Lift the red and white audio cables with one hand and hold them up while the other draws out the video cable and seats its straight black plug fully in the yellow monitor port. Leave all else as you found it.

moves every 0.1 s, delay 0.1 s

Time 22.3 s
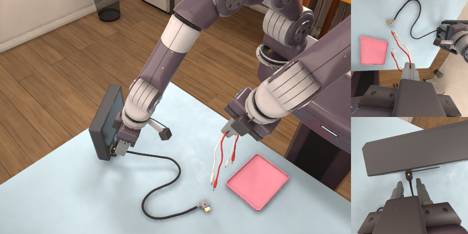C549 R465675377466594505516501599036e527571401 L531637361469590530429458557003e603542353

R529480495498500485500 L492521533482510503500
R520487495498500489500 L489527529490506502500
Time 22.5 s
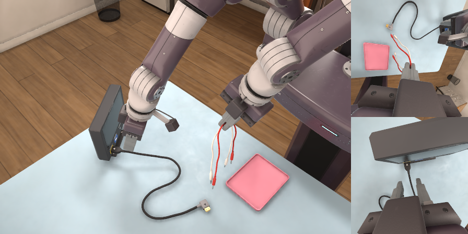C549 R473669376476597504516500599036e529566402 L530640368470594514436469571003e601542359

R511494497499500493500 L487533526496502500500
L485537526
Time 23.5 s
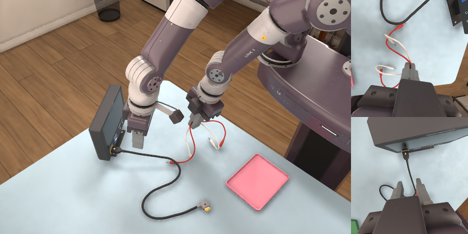C549 R478666375487599502516500599036e530563403 L513677397476597504440482578003e572570380

L496525508499500494500
L498518504499501496500
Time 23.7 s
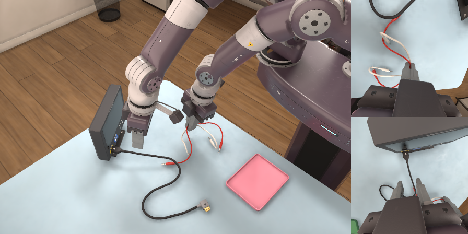C549 R478666375487599502516500599036e530563403 L511683400482598503439487578003e568577383

L500511501
L501507499
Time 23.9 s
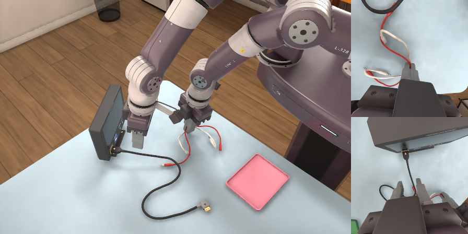C549 R478666375487599502516500599036e530563403 L511688402485599502439490579003e566582384

hold
hold
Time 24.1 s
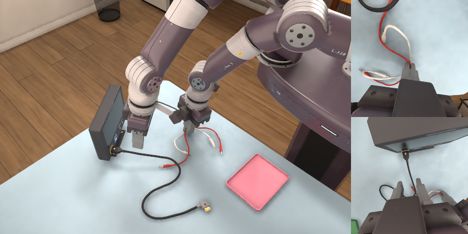C549 R478666375487599502516500599036e530563403 L511689402486599502439490579003e565583384

hold
hold
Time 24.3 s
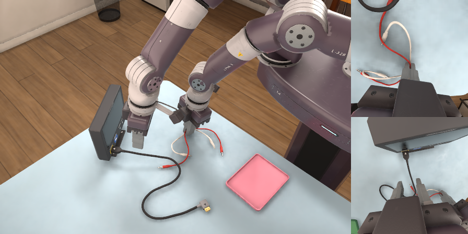C549 R478666375487599502516500599036e530563403 L511690402486599502439490579003e565584384

hold
hold
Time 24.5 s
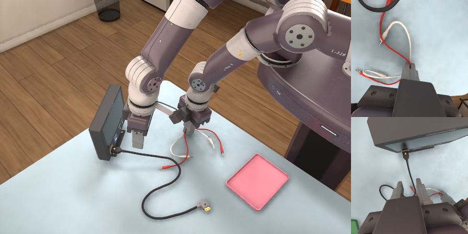C549 R478666375487599502516500599036e530563403 L511690402486599502439490579003e565584384

L501499500500500500523
hold
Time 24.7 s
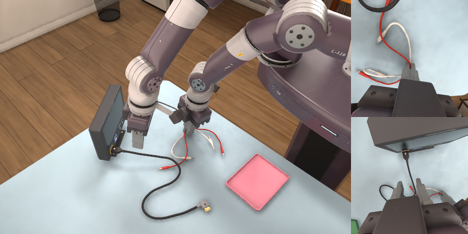C549 R478666375487599502516500599036e530563403 L511690402486599502439490579003e565584384

hold
hold
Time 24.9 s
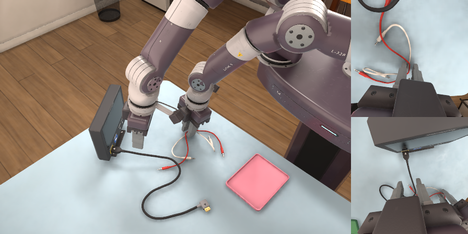C549 R478666375487599502516500599036e530563403 L510690402486599502439490579026e565584384

L501498500
L501494500
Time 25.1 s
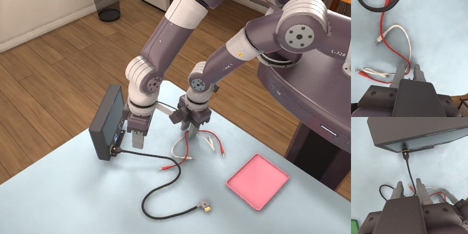C549 R478666375487599502516500599036e530563403 L510690402486599502439490579026e565584384

L502487499
L505480496
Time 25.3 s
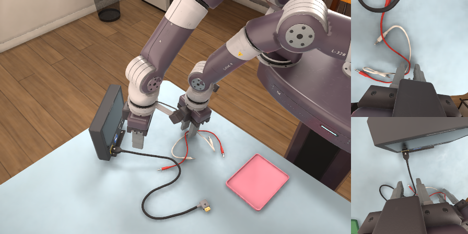C549 R478666375487599502516500599036e530563403 L510689402486599502439490579026e565583384

L509472492498499500512
L515466485495499500500
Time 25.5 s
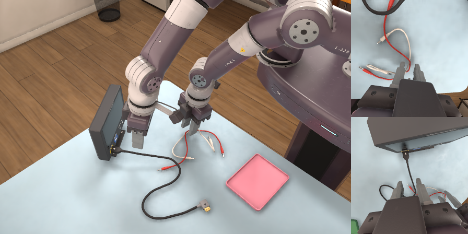C549 R478666375487599502516500599036e530563403 L511685401486599502439490579026e567580383

L520465480494500500516
L522470478493500500500
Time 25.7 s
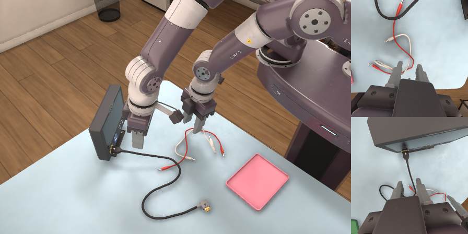C549 R478666375487599502516500599036e530563403 L514678398485599499439492579038e570573382

L519477480494500499500
L514484486495500499500
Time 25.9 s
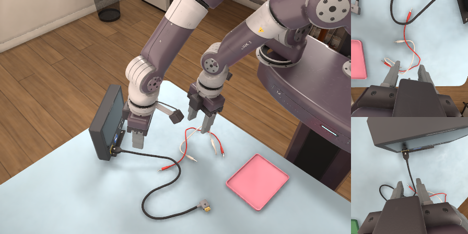C549 R478666375487599502516500599036e530563403 L518671393485599494439495579050e575566380

L509491492
L505496496
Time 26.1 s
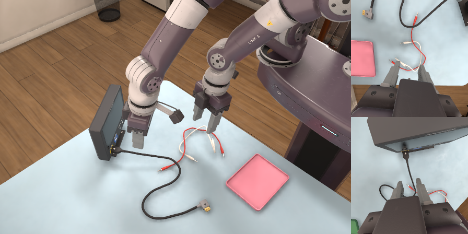C549 R478666375487599502516500599036e530564403 L521668390485599491439498579050e577563379

hold
L501499500
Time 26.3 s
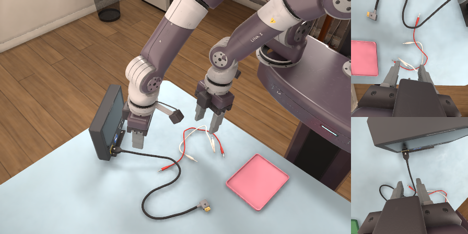C549 R478666375487599502516500599036e530564403 L522667389486598490439499579050e578562379

hold
hold
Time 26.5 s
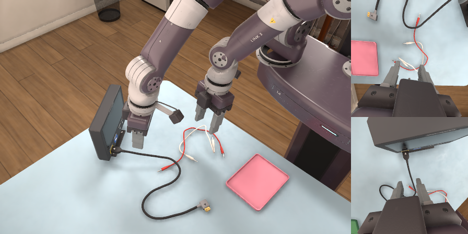C549 R478666375487599502516500599036e530564403 L522667389486598490439499579050e578562379

hold
hold
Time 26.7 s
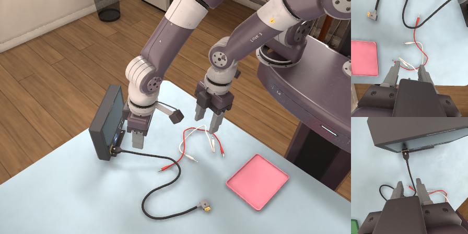C549 R478666375487599502516500599036e530564403 L522667389486598490439499579050e578562379

hold
hold
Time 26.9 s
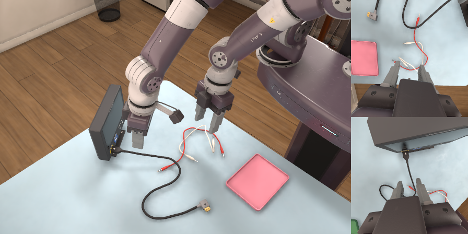C549 R478666375487599502516500599036e530563403 L522667389486598490439499579050e578562379

hold
hold
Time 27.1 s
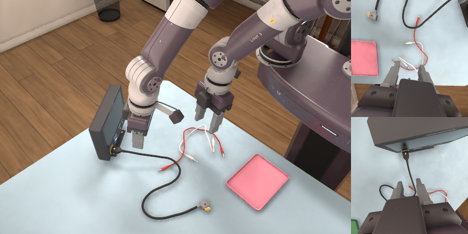C549 R478666375487599502516500599036e530564403 L522667389486598490439499579050e578562379

hold
hold
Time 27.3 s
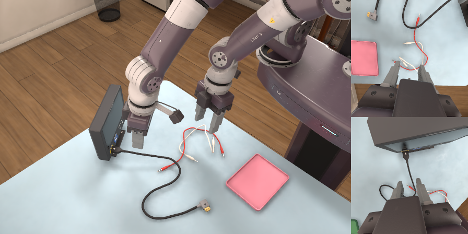C549 R478666375487599502516500599036e530564403 L522667389486598490439499579050e578562379

hold
hold
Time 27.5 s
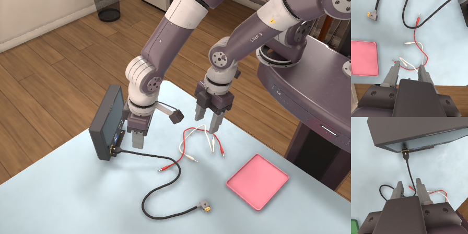C549 R478666375487599502516500599036e530564403 L522667389486598490439499579050e578562379

hold
hold
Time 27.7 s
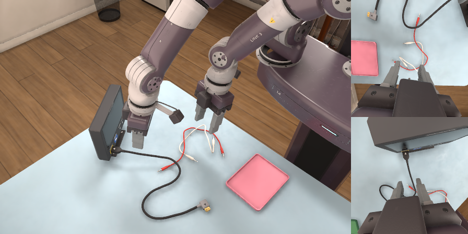C549 R478666375487599502516500599036e530564403 L522667389486598490439499579050e578562379

hold
hold
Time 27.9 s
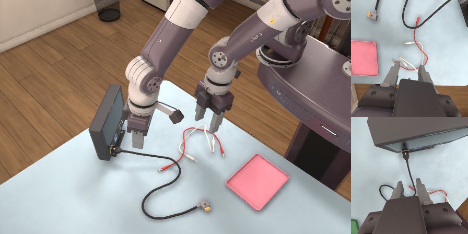C549 R478666375487599502516500599036e530564403 L522667389486598490439499579050e578562379

hold
hold
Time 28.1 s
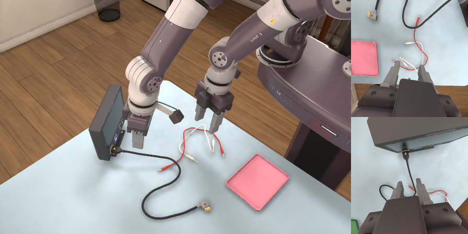C549 R478666375487599502516500599036e530564403 L522667389486598490439499579050e578562379

hold
hold
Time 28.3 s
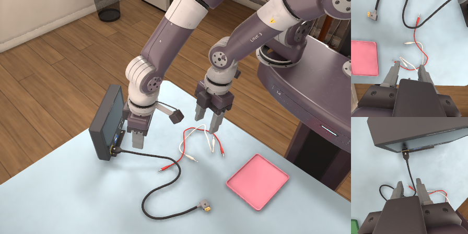C549 R478666375487599502516500599036e530564403 L522667389486598490439499579050e578562379

done
